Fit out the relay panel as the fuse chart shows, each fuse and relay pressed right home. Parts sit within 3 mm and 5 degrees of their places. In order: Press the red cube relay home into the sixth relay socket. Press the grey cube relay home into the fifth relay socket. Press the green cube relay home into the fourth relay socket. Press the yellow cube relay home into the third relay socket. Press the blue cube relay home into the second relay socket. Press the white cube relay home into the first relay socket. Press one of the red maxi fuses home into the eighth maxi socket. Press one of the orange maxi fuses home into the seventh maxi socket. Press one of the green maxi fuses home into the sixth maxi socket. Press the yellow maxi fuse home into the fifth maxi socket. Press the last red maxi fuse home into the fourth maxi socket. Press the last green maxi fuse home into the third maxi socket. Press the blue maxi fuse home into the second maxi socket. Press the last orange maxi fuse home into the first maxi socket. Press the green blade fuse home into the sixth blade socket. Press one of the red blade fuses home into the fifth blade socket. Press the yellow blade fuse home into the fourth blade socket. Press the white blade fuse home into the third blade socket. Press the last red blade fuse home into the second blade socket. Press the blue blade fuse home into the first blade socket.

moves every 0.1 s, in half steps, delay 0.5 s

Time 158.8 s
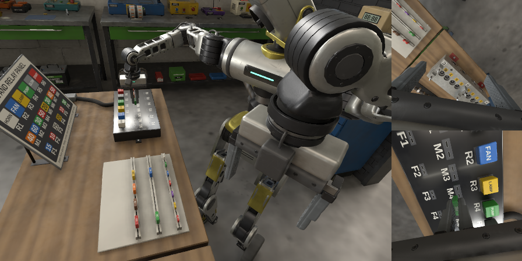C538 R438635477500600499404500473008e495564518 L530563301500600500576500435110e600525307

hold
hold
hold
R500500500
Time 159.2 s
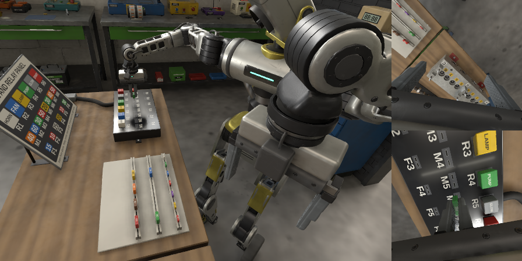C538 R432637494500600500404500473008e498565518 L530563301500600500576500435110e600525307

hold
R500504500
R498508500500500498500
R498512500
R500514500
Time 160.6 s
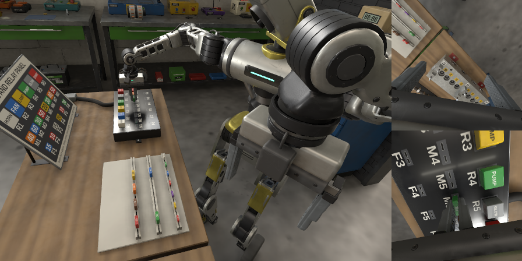C538 R431643496500600500404500473008e495565518 L530563301500600500576500435110e600525307

hold
hold
R500500500500500500514
hold
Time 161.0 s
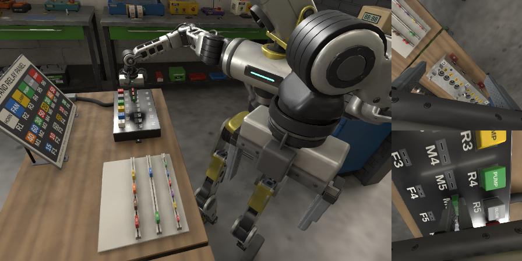C538 R431644496500600500404500473008e495566517 L530563301500600500576500435110e600525307

hold
hold
R500498500
R500494500
R500484500
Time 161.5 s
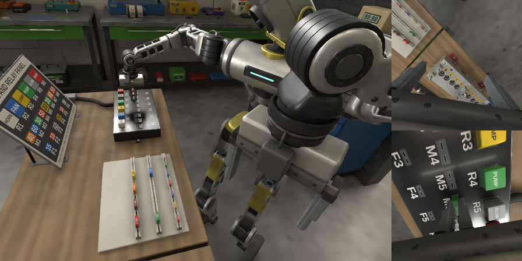C538 R431644496501600500404501473013e495566517 L530563301500600500576500435110e600525307

R501474494
R506464471
R512458441e500498500
R519470410
R522486388
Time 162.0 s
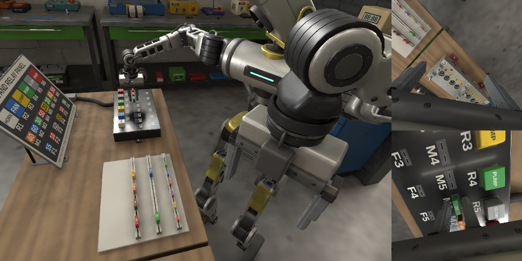C538 R431643496501600500404501473022e496566518 L530563301500600500576500435110e600525307

R525496380e456498484
R525498378e445500476
R525498378e432496466
R525500378e423490457
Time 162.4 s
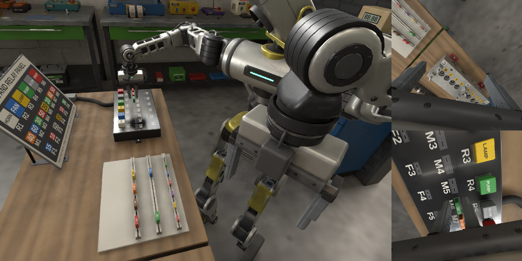C538 R432637491500600500404500473022e496564518 L530563301500600500576500435110e600525307

R525500378e419488446
R527500379
R525500378
R525500378
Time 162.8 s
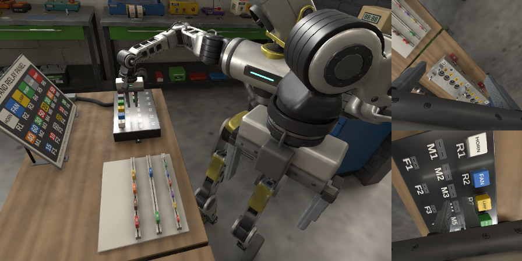C538 R438634463500600501404500473022e486563514 L530563301500600500576500435110e600525307

R525500378
R525500378
R525502380e449482376
R525504382e461482375
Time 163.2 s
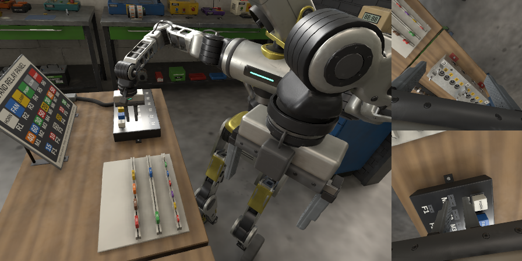C538 R444634436500600501404500473022e468561501 L530563301500600500576500435110e600525307

R523512394498500502500e477494390
R521524412e487506403
R513530437
R508536459
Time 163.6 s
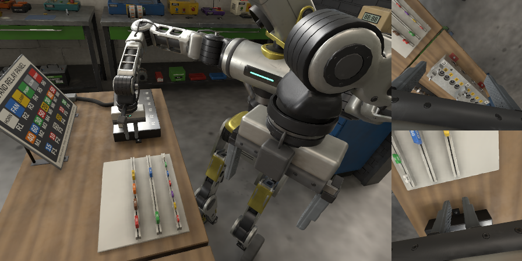C538 R449634409501600501404501473022e451556477 L530563301500600500576500435110e600525307

R503534480
R499522494
R500510500
hold
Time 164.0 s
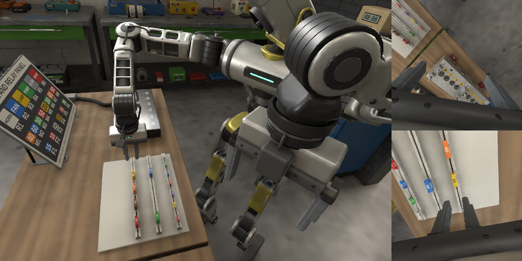C538 R454636388500600501404500473022e445555452 L530564301500600500576500435110e600525307

hold
hold
R500512500
R500524500
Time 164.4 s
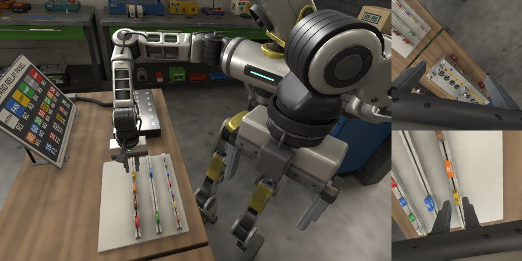C538 R456644380500600500404500473022e445558444 L530563301500600500576500435110e600525307

R500530500
R500526500
R500518500
R500510500
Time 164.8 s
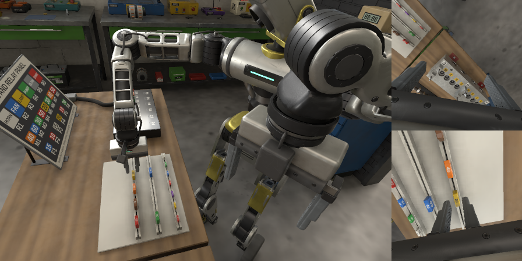C538 R456644380500600500404500473022e445558444 L530563301500600500576500435110e600525307

R500504500
hold
R500500500500500500478
hold
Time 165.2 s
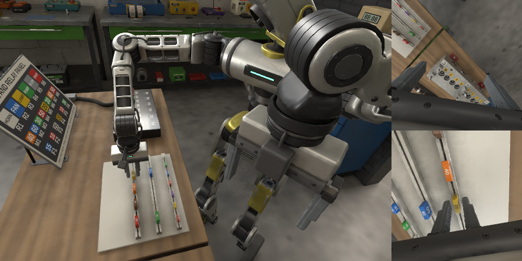C538 R456649380500600500404500473022e445561443 L530563301500600500576500435110e600525307

hold
hold
hold
hold
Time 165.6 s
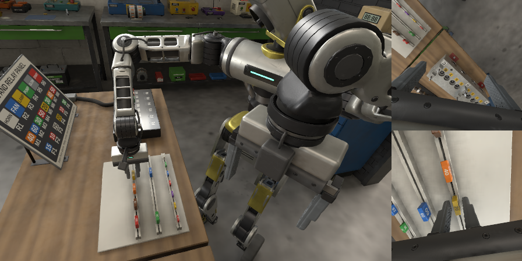C538 R456651380500600500404500473022e445561442 L530563301500600500576500435110e600525307

R500486500
R499468504
R495444520
R492432541
R485444577
R477466608
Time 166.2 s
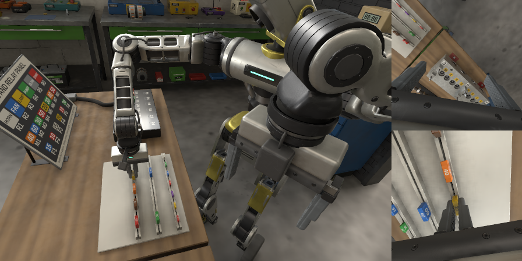C538 R456651380500600500404500473008e445561442 L530563301500600500576500435110e600525307

R474486624
R476498626
R474500624
R474500624
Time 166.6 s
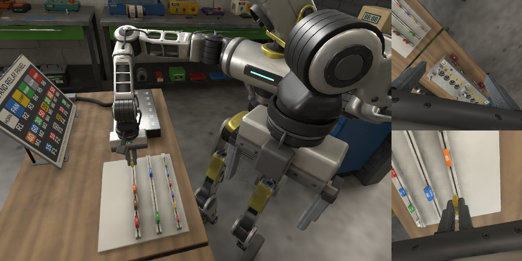C538 R455640384500600500404500473008e445556450 L530563301500600500576500435110e600525307

R474500626e584520607
R474502626e589524596
R474502626e592524580
R474500626e590516565
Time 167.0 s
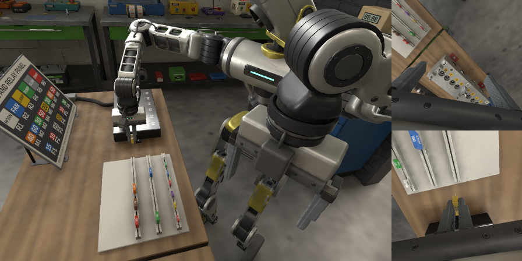C538 R449635414500600499404500473008e452556479 L530563301500600500576500435110e600525307

R474500624e582510550
R475502622e572510536
R478504612e559506527
R480506598e544500518
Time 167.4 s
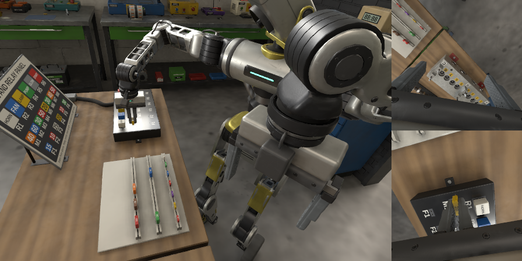C538 R443635441500600499404500473008e470561503 L530563301500600500576500435110e600525307

R483508578e525498510
R488512559e517500506
R493514535e504504501
R496516516e502504500
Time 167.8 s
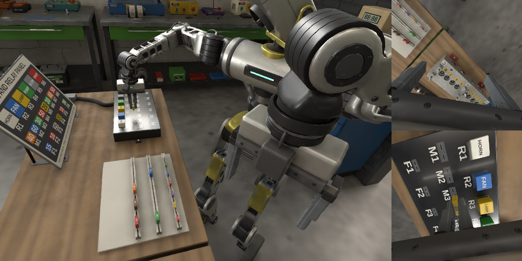C538 R437635469500600499404500473008e488564515 L530563301500600500576500435110e600525307

hold
hold
hold
hold
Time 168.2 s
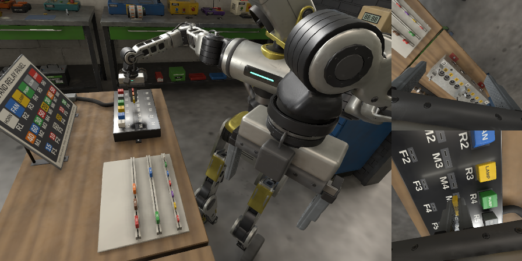C538 R434637484500600500404500473008e496564518 L530563301500600500576500435110e600525307

R500504500
R500508498
R500512498
R500514500
R500516502
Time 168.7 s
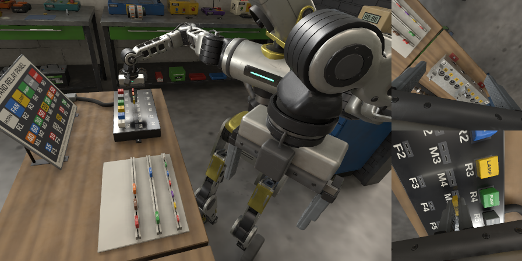C538 R434639486500600500404500473008e496565518 L530563301500600500576500435110e600525307

R500520500
R500522500
R500524500
hold
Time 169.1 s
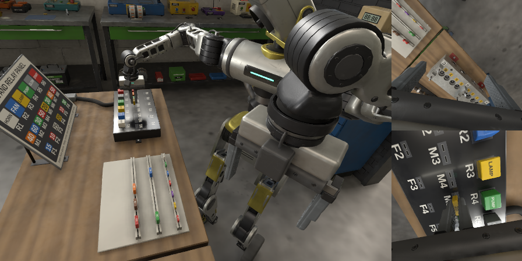C538 R434641486500600500404500473008e495565517 L530563301500600500576500435110e600525307

hold
R500508500
R500502500
hold
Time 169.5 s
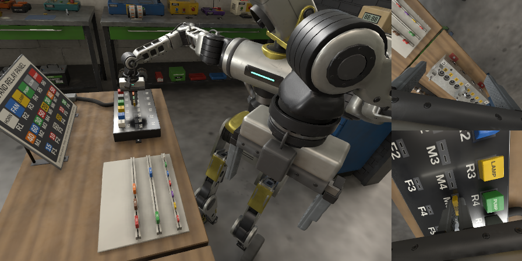C538 R434643486500600500404500473008e494565517 L530563301500600500576500435110e600525307

hold
hold
hold
R500500500500500500514
hold
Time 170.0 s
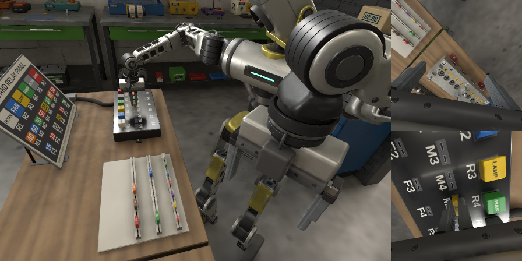C538 R434644486500600500404500473008e494565517 L530563301500600500576500435110e600525307

hold
R500498500
hold
R500496500
R500484500e504504501
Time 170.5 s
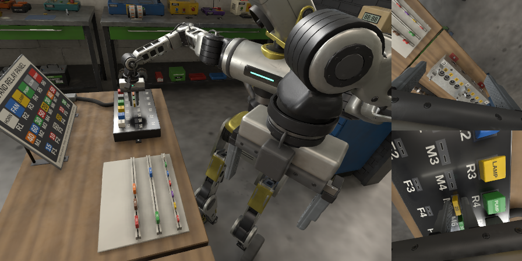C538 R434644486500600500404500473022e494565517 L530563301500600500576500435110e600525307

R503470494e510500503
R507462467e500500500
R515460435
R520472404
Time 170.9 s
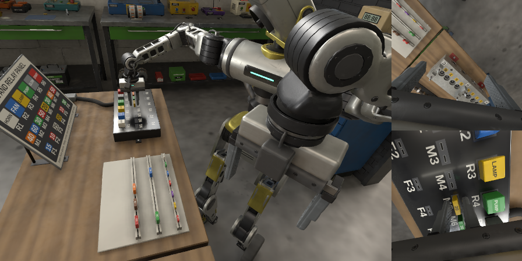C538 R434644486500600500404500473022e494564517 L530563301500600500576500435110e600525307

R526488385
R528496375e430498466
R528498375e423500457
R528500375e415492445
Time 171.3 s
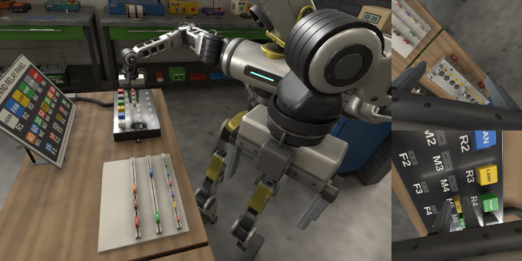C538 R435637480500600500404500473022e495565517 L530563301500600500576500435110e600525307

R528500375
R528500375
R530500375
R530500375
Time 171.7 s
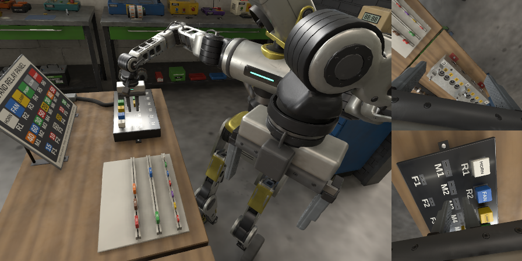C538 R440634458500600501404500473022e484563513 L530563301500600500576500435110e600525307

R528498375
R528500375
R528500375e460484369
R528500375e474484369
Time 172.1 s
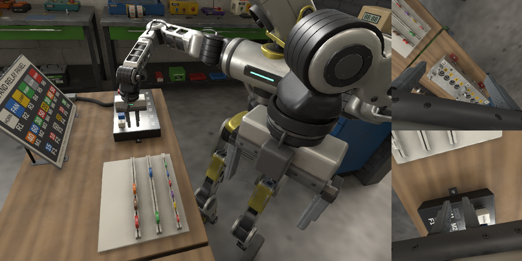C538 R447634427500600501404500473022e464559497 L530563301500600500576500435110e600525307

R528498375e489492367
R528498375e500500375
R528500375e511506378
R528502377e523510382
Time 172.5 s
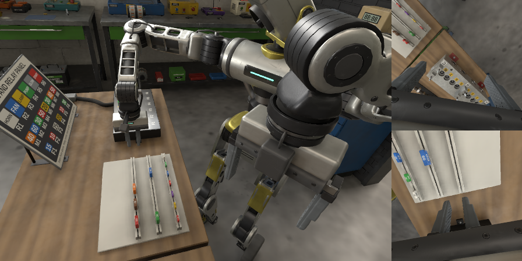C538 R454634399500600501404500473022e448555470 L530563301500600500576500435110e600525307

R527504379e534512386
R524512388
R519520406
R514530431
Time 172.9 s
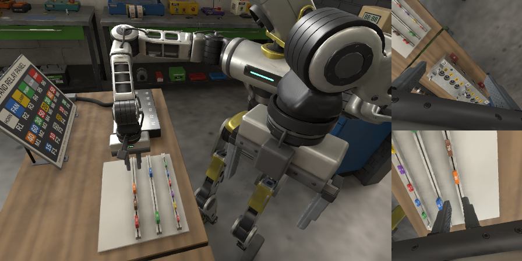C538 R460634371500600501404500473022e445553440 L530563301500600500576500435110e600525307

R508538457
R501534478
R499524492
R498512500
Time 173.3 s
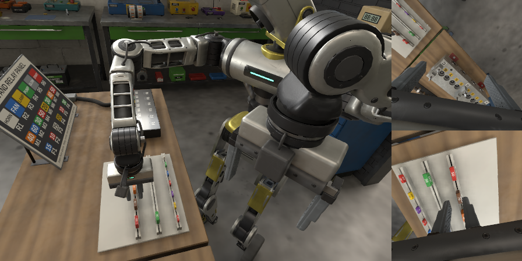C538 R466636345500600501404501473022e452556414 L530563301500600500576500435110e600525307

hold
hold
hold
R498512500
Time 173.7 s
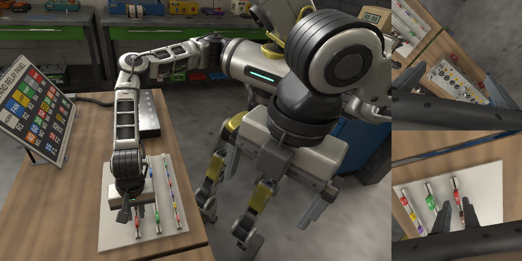C538 R468643337500600500404500473022e459562404 L530563301500600500576500435110e600525307

R498524500
R500530500
R500528500
R502518500
R500508500
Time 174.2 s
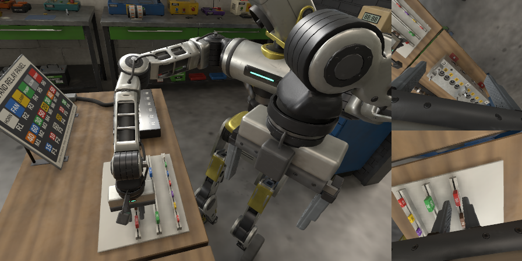C538 R468644337500600500404500473022e459563404 L530563301500600500576500435110e600525307

hold
R500502500
R500500500500500500478
hold
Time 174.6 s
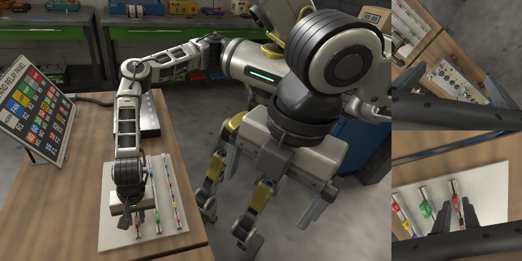C538 R468650337500600500404500473022e460567403 L530563301500600500576500435110e600525307

hold
hold
hold
hold
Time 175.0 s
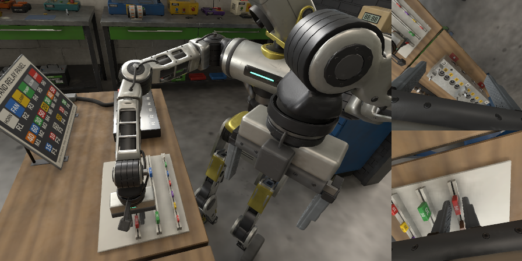C538 R468651337500600500404500473022e461567403 L530563301500600500576500435110e600525307

R500486500
R500466502
R495442520
R490430545
R480444582
R474468613
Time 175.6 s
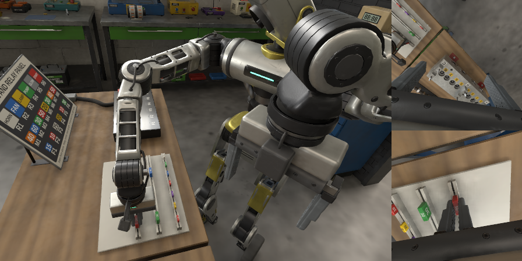C538 R468651337500600500404500473008e461567403 L530563301500600500576500435110e600525307

R472488627e457474617 Le498500500
R473498632e469480619
R471500631
R471502631
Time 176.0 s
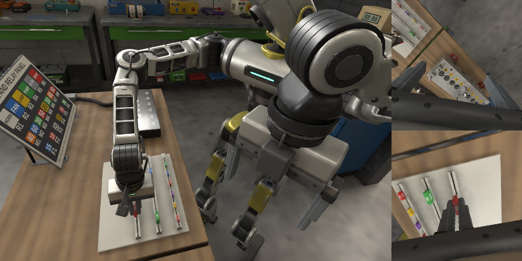C538 R467639341500600500404500473008e456560409 L530563301500600500576500435110e600525307

R471502631
R471502631
R472500629e533506638
R472502629e548510632
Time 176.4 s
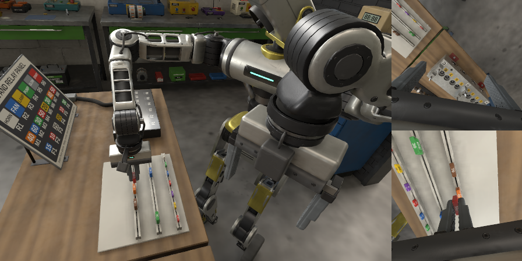C538 R461635368500600499404499473008e446554434 L530563301500600500576500435110e600526307

R472502629
R472502629
R472500629
R472500629
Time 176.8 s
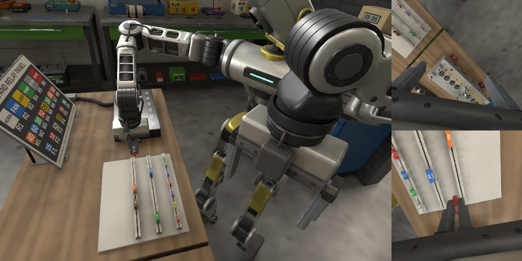C538 R455635393500600500404500473008e447555465 L530563301500600500576500435110e599526307

R470502629
R472502627e589514559
R473502617e577514543
R477504604e561510529
